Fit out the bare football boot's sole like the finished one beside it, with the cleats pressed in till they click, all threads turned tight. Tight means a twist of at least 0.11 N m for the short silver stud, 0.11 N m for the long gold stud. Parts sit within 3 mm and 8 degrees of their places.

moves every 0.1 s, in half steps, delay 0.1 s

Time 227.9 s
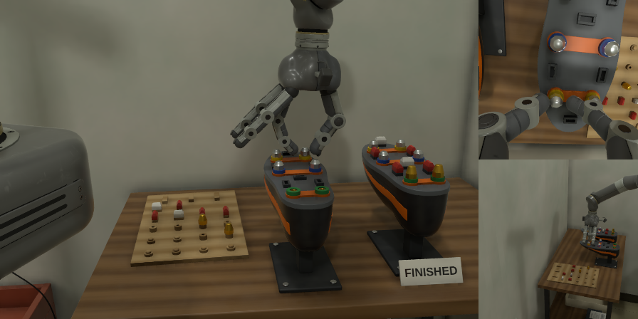C518 R529561465494600498407494465019t500477676i530624657m500520678r470625656e501444386

R500502500500448500500t500505500m500495500
R498502501500478500500t500499500m500495500
R498502501500496500500t500502499m500498499r500499501
Rt500504498i500498502m500495498r500495504
Ri500495504m500497498r500493506
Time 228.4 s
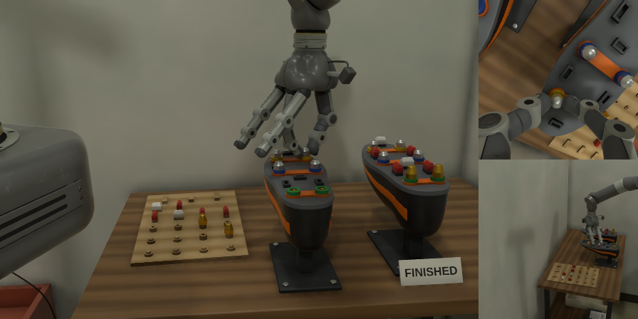C518 R529562465495600497418494443014t500478676i530624657m500516678r470625657e502445386

R500500500500516500500t500505499i500495505m500496499r500493506
R500500500500542500500i500496504r500493506
R500500500500568500500i500496503r500493505e496494498
R499500498500588500500
R499500498501598502500i500497502
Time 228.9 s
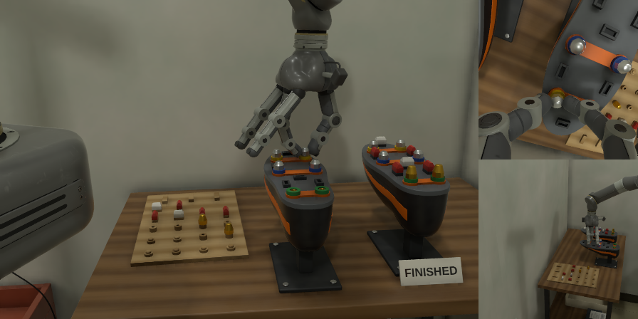C518 R529562465494600499402494479013t500479676i530617664m500516678r470614666e500443386

R497500499501602502500i500496503m500495498r500498501
R497500499500604500500
R497502499500602500500i500496502
R498500501500602500500
R497500499500602500500
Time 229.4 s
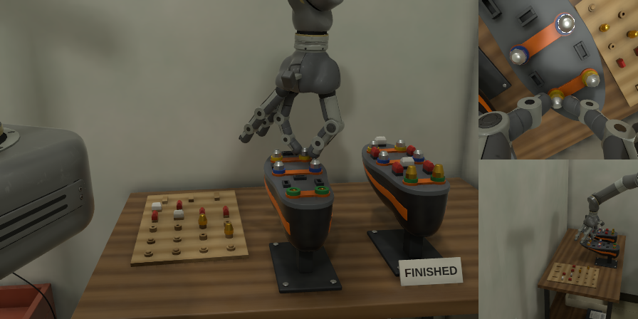C518 R529562465496600505428494569013t500479676i530611667m500516678r470611667e494438389

R500500500500602500500
R498500501501602502500
R497500499500602500500
R499500498500602500500
R498500501500602500500
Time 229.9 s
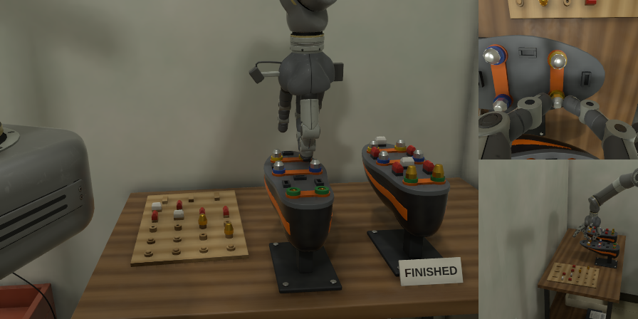C518 R529562465501600506518494598013t500480676i530611667m500516678r470611667e484435394

R498500501500604500500
R498500501500606500500
R498500501500608500500
R500500500500608500500
R500500500500608500500
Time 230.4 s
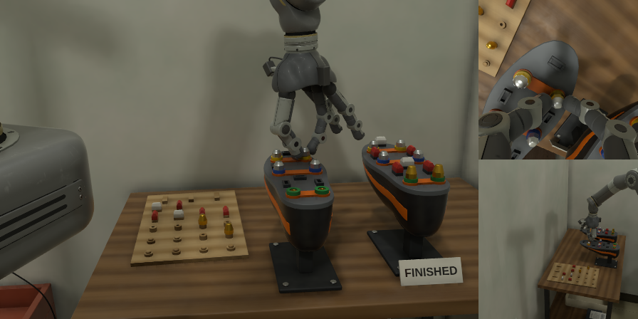C518 R530562465506600503593494536013t500480676i530611667m500516678r470611667e473435403

R498500501499608498500
R500500500499608498500
R500500500500606500500
R500500500500606500500
R499502498500608500500
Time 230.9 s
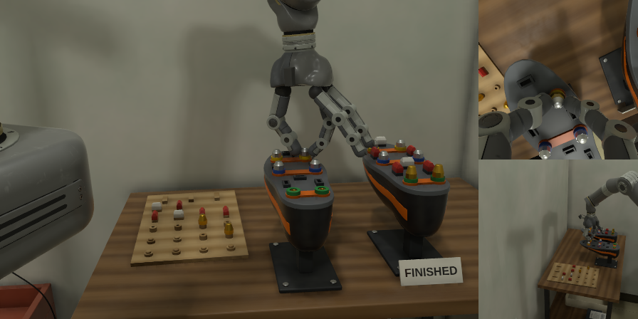C518 R529562465505600496578494438013t500480676i530611667m500517678r470611667e464441411

R500500500500608500500
R500500500500606500500
R500502500500606500500
R499500498500608500500
R499500498500606500500
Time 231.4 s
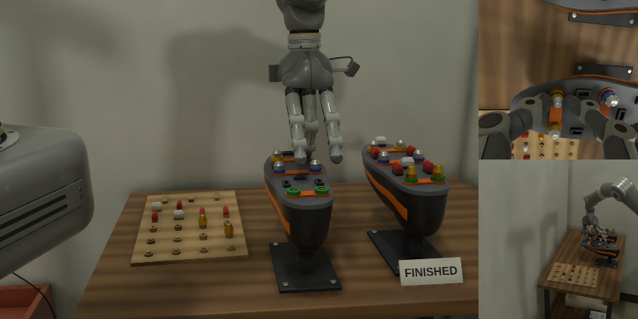C518 R529562465499600494486494401013t500480676i530611667m500516678r470611667e458448418

R499500498500604500500
R499500498500590500500
R500500500500570500500e493512508
R500500500500540500500
R499500498500514500500
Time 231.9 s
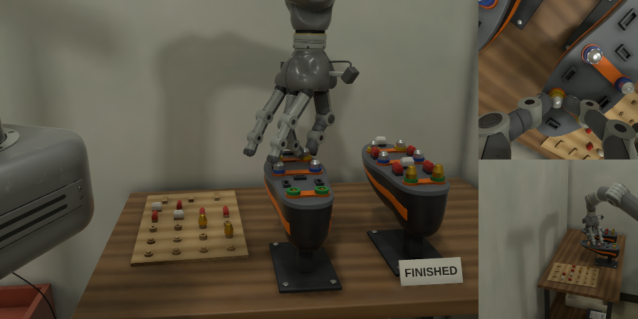C518 R529562465495600497418494443013t500479676i530611667m500516678r470611667e455453422

hold
hold
hold
hold
hold
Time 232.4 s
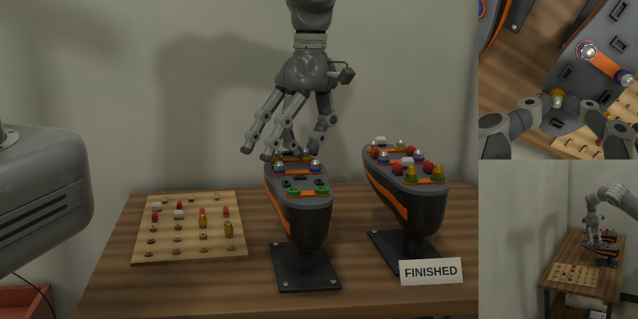C518 R529562465495600497416494445013t500479677i530611667m500516678r470611667e455453422

hold
hold
hold
hold
Rt500504499i500500501m500497499
Rt500501500m500499500
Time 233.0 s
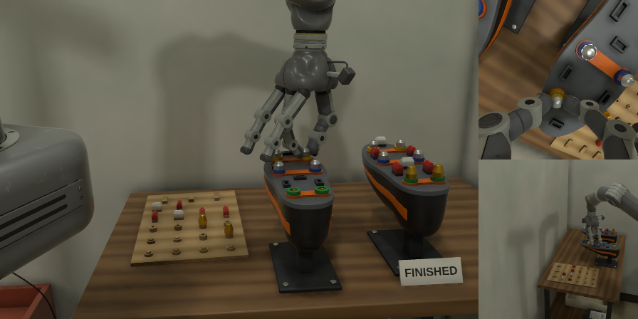C518 R529562465495600497417494445013t500479677i530611667m500516678r470611667e455453422

Rt500499500i500499500m500501500
Rt500498500i500499500m500502500
Rt500497500m500503500
R500500500t500497500m500503500
hold
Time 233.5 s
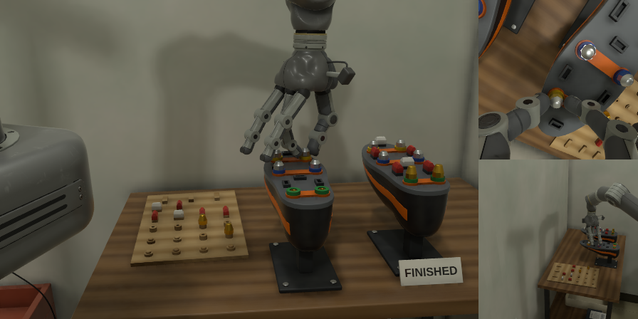C518 R529562465495600497417494445020t500476677i530610668m500519678r470611667e455453422

Rt500499500i500504497m500502500r500504497
R500500500500496500500t500501499i500509494r500509494
R500496500500474500500i500510493r500510493
R500494500500448500500i500509494r500509493
R500496500500422500500i500506495
R500498500500402500500r500504497
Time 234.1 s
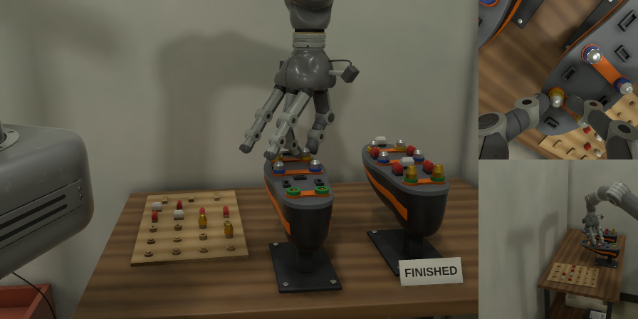C518 R529561465496600495435494424021t500476676i530622660m500521678r470622660e457450420

R500498500500394500500i500502498
R500498500500392500500
R500500500500394500500
R500500500500394500500
R500500500500394500500r500502498
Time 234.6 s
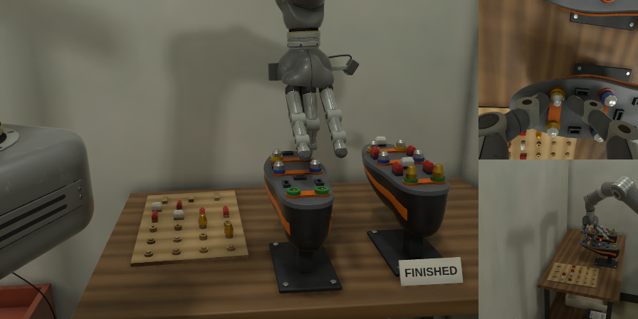C518 R529561465502600494530494405021t500476676i530624657m500521678r470623659e462443414

R500500500500392500500
R500500500500392500500
R500498500500394500500
R499498498500394500500
R500500500500394500500
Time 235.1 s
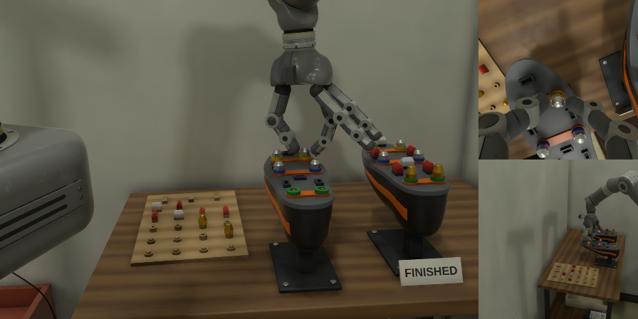C518 R529561465506600499597493478021t500476676i530624657m500521678r470623659e469437406

R502500499500394500500
R502500499500392500500
R500498500500392500500r500503497
R500500500500394500500
R499500498500396500500
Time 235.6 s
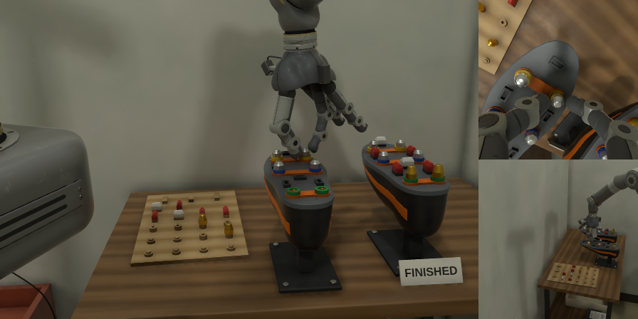C518 R529561465505600505568493573021t500476676i530624657m500521678r470623659e479434397

R499500498500396500500
R500500500500398500500
R500500500498398501500
R502500499498398501500
R502500499500398500500
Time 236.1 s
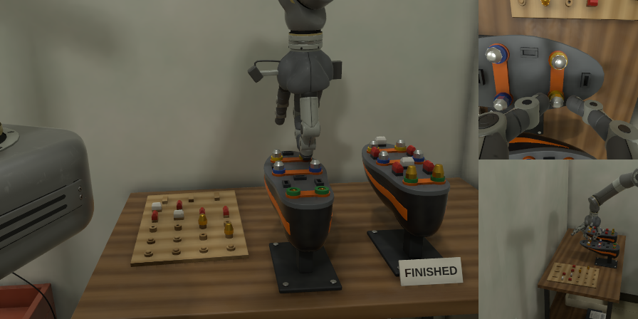C518 R529561465499600506476494597021t500476676i530624657m500521678r470622659e490436390

R500500500500398500500
R500500500500398500500
R500500500498398501500
R500500500498400501500
R500502500500400500500
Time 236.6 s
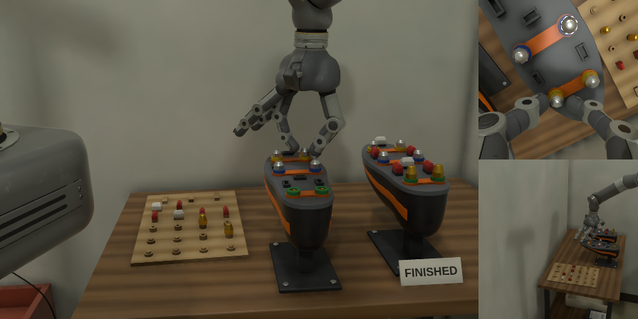C518 R529561465494600502406494534021t500476676i530624657m500521678r470622659e498441387

R500502500500398500500
R500504500500404500500t500505500m500495500r500502498
R501504502500418500500
R500504500500442500500t500502500m500495500
R497502499500472500500t500499500m500498500
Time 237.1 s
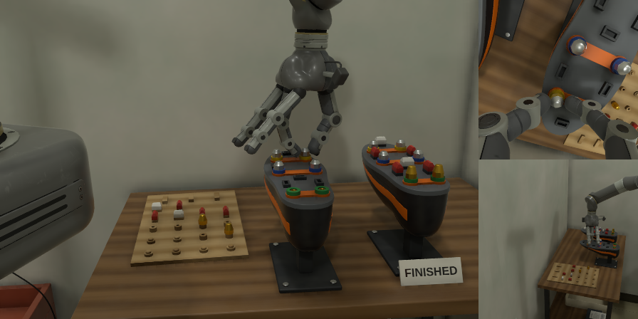C518 R529562465495600497414494450015t500479676i530624657m500517678r470622660e502445386

Rt500504498i500498502m500496498r500502498
Ri500494505r500499500
Ri500493506r500498502
R498500501500510500500t500504499i500492506r500498501
R498498501500538500500i500492506
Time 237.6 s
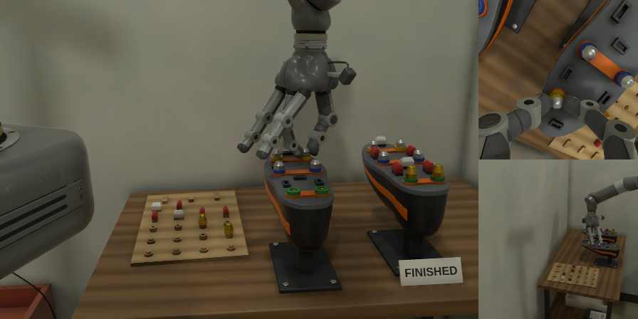C518 R529562465495600497416494446013t500479676i530618663m500516678r470617664e502445386

R500498500500566500500r500500499
R500500500500586500500i500496503
R500500500500598500500
R497500499501604502500
R497500499501604502500e484482500
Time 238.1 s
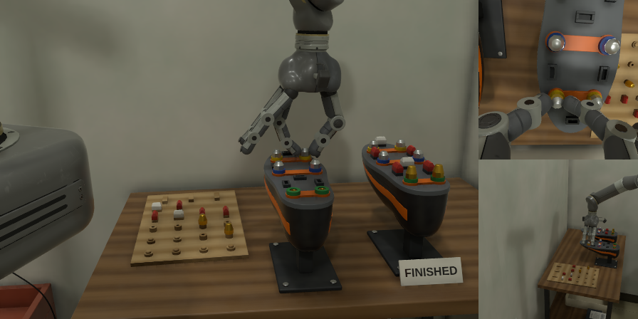C518 R529562465494600501401494515014t500479676i530611667m500516678r470611668e498441387

R497500499500604500500
R498500501500604500500
R498500501500602500500
R500498500500602500500
R500500500500604500500
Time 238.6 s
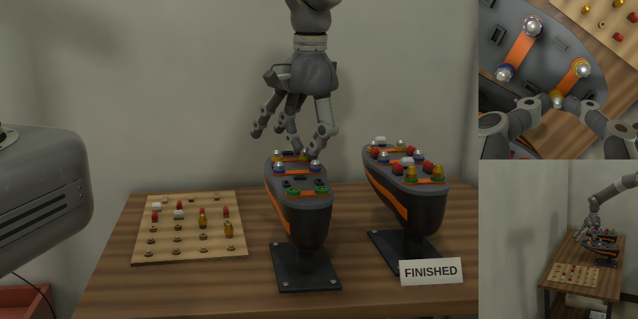C518 R529562465498600506459494591013t500479676i530611667m500516678r470611668e490436390

R498500501500604500500
R498498501500602500500
R498500501500602500500
R498500501500604500500
R500500500500606500500
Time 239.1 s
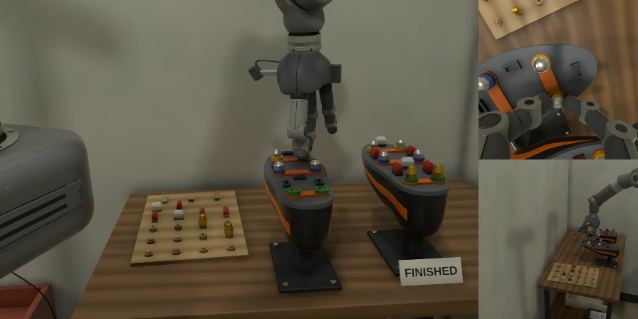C518 R530562465503600505554494584014t500479676i530611667m500516678r470611668e480434397

R500500500500606500500
R498500501500606500500
R500500500499608498500
R500500500499610498500
R500500500500612500500
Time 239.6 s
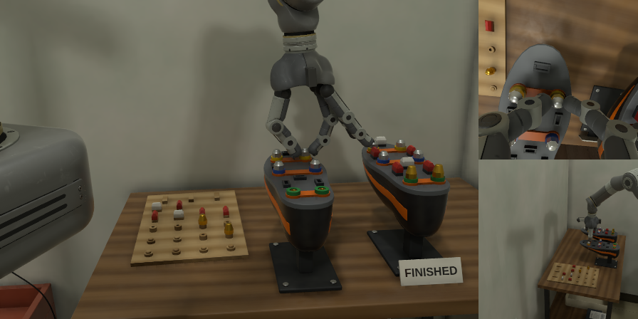C518 R530562465506600500600493496014t500480676i530611667m500517678r470611668e469437407

R499500498500614500500
R500500500500614500500
R500500500500612500500
R500500500500612500500
R499500498500612500500
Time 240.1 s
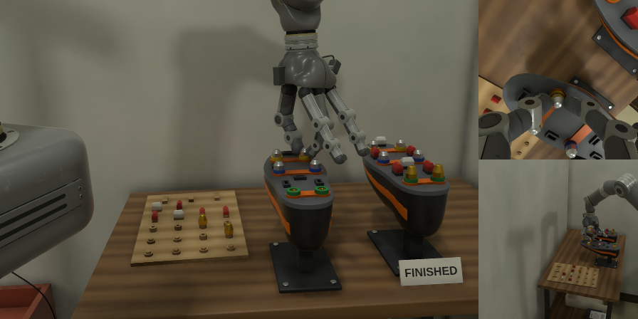C518 R529562465503600494542494410014t500480676i530611667m500517678r470611668e461444415

R499500498500612500500
R499500498500614500500e486524520
R499500498500614500500
R499500498500614500500
R500500500498612501500
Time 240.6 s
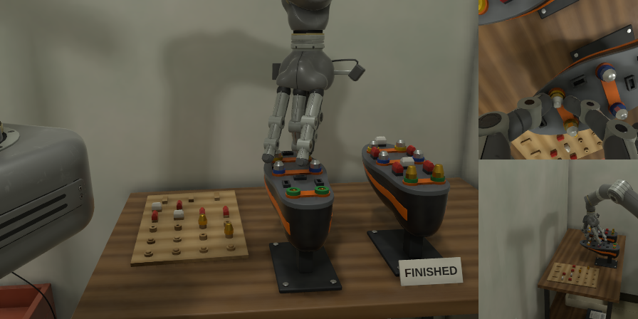C518 R529562465496600496431494428014t500479676i530611667m500516678r470611668e456451421

R500500500498594501500
R499500498500574500500
R499500498500542500500e483516510
R499500498500514500500
Ri500499500r500505496
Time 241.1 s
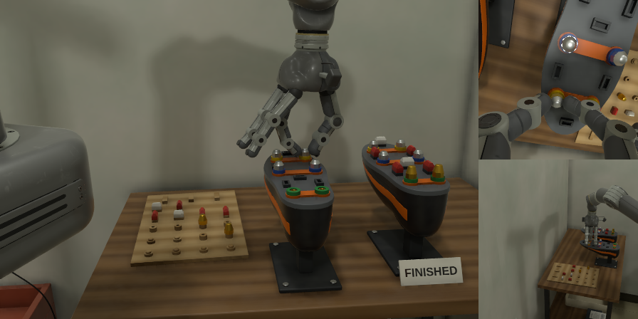C518 R529562465494600499403494477014t500479676i530611668m500516678r470611668e452456424

hold
Rm500498500
Rt500501500i500501500m500499500r500502499
Rt500499500m500501500r500501500e494508506
Rt500498500m500502500
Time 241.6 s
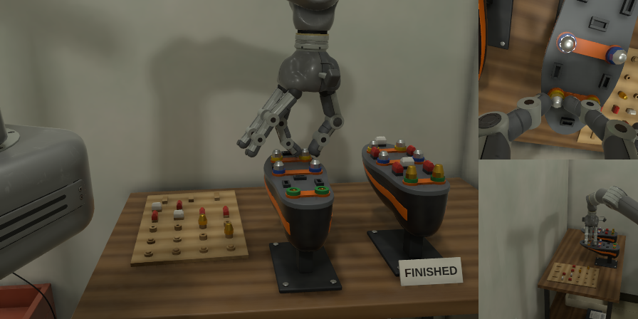C518 R529562465494600499403494477015t500478676i530611667m500517678r470612667e451457424

Rt500498500m500503500
hold
hold
hold
R500500500500496500500
R500496500500474500500e498502501
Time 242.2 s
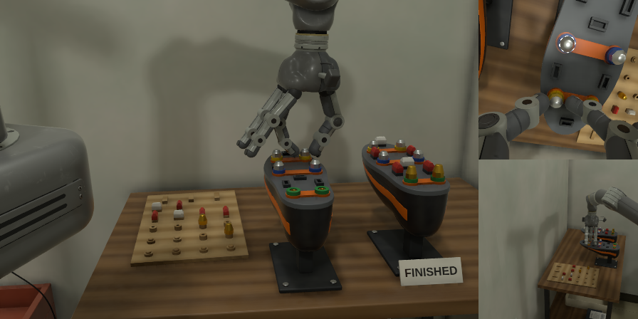C518 R529562465494600499403494477020t500476676i530611668m500519678r470611668e451457425

R500494500500446500500
R500496500500418500500i500503498r500504497
R502498499500398500500i500508494m500501500r500508494
R501498502500390500500i500510492r500511492
R498498501500388500500i500509492m500501500r500509492
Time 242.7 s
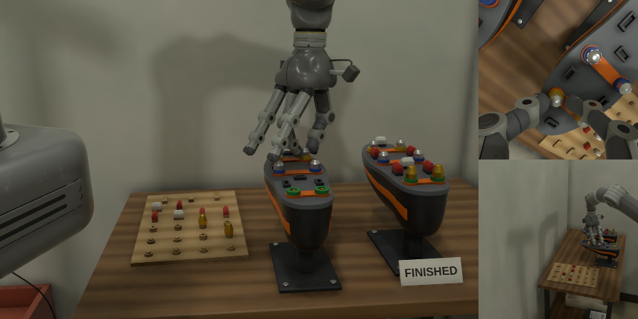C518 R529561464496600495441493420020t500476676i530616664m500520678r470615665e455452421

R498500501500388500500i500506495m500501500
R500500500500388500500i500504497r500505496
R500500500500388500500r500508493
R500498500500388500500i500501499
R500498500500388500500r500504496
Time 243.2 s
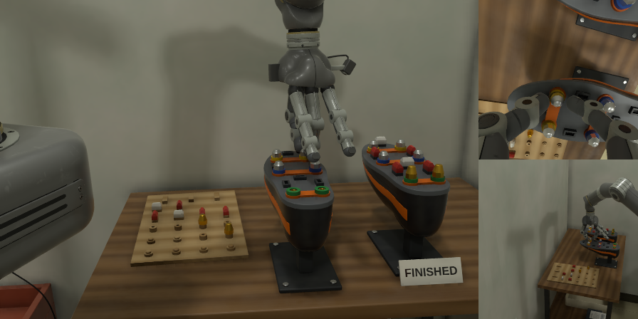C518 R529561465503600494543493410021t500476676i530625657m500521678r470622659e460444415

R500498500500390500500
R499500498500390500500i500503497r500501499
R499500498500388500500r500504496
R501500497500388500500r500504496
R502500499500390500500
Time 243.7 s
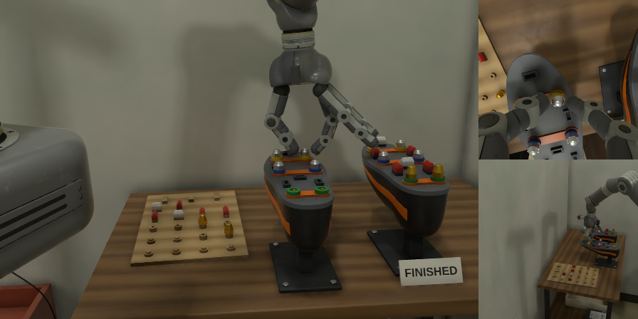C518 R529561465507600500600493496021t500476676i530622659m500521678r470622659e468436406

R500500500500392500500
R500498500500392500500r500504496
R500500500500394500500
R500500500499394503500
R500500500498394501500
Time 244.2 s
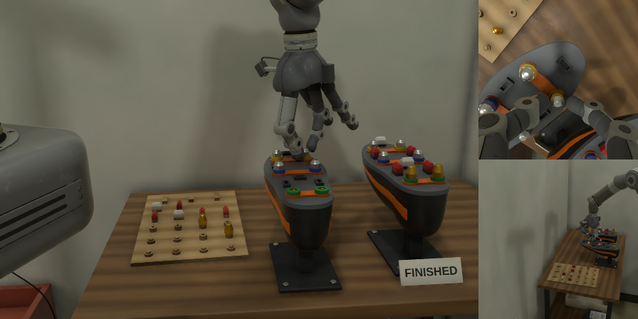C518 R529561465504600506554493584021t500476676i530622659m500521678r470622660e479434397

R502500499500398500500
R500500500500398500500
R500500500500398500500
R500500500500400500500
R500500500500398500500
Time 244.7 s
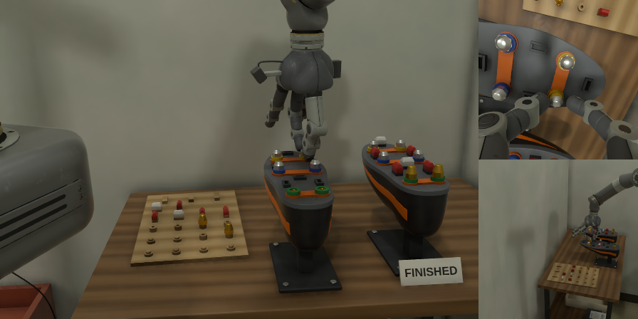C518 R529561465498600506459494591021t500476676i530622659m500521678r470622660e489436391

R502500499498402501500
R502500499498414501500
R500502500500434500500
R498504501499464498500
R497508499
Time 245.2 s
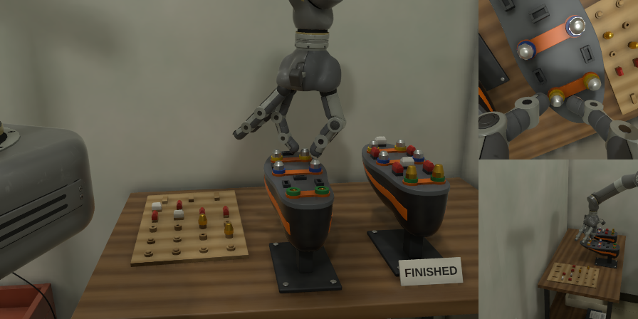C518 R529561465495600502406494534021t500476676i530622659m500521678r470622660e495440389

R498508501
Rt500506499i500502498m500495500r500503497
hold
R500500500t500503500m500495500
Rt500500499i500503497m500495500
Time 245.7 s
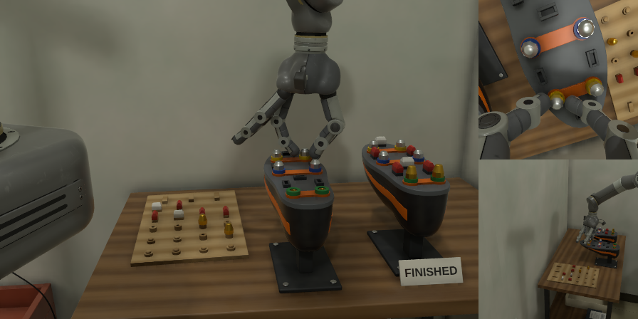C518 R529563465495600502406495534014t500479676i530621660m500516678r470621661e495440389

Rt500502499m500498499
Rt500512495i500501499m500485493r500502499
Rt500521491i500498502m500473486r500498502
Rt500526488i500494505m500466481r500494505
Ri500492506r500492506
Rt500524489i500492506m500467482r500492506
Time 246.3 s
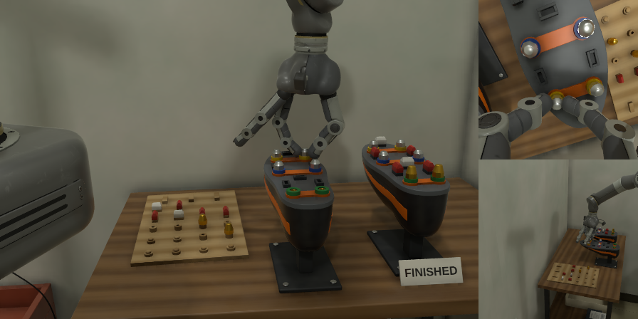C518 R529563465495600502406495534010t500481675i530615665m500514677r470616664e495440389

Ri500494504r500493505
Ri500494504r500492505
hold
R498498501502504499500i500495503r500494503
R498498501502522499500i500496502r500494503
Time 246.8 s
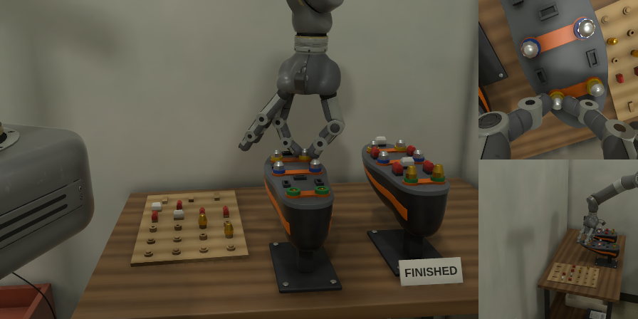C518 R529563465495600502406495535010t500481675i530607670m500514677r470606671e495440389

R498498501500542500500i500496502r500494503
R498498501500558500500i500496502r500494503
R500498500500568500500i500496502r500494503
R500500500500570500500
R498498501500568500500i500496502r500496501
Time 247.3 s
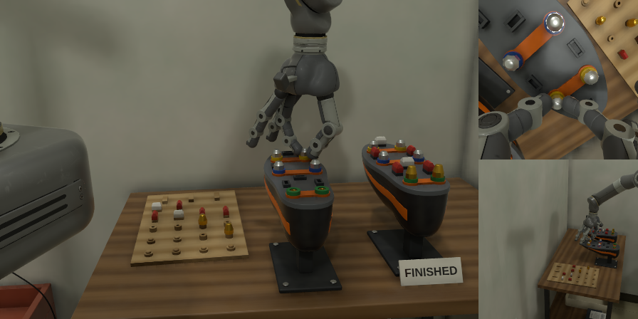C518 R529563465497600504433495574010t500481675i530601674m500514677r470597675e491438391

R498498501500564500500
R498498501500562500500
R498498501500560500500i500498501
R500498500500556500500
R498498501500554500500
